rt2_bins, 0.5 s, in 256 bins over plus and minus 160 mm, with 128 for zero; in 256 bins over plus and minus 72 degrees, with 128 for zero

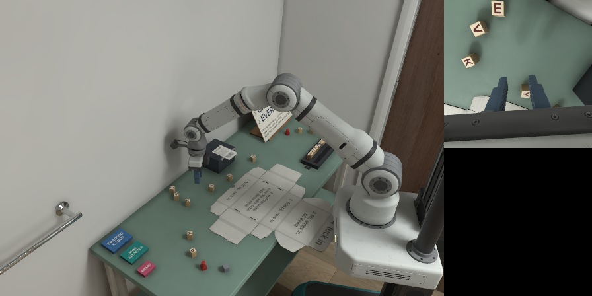R 688 -111 73, -1 0 -100, 7 -100 0, 31. Base. Camera 365 1089 1123, 15 -79 -59, -98 -19 1

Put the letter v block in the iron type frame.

0 183 172 118 128 128 156 184 128 128 128
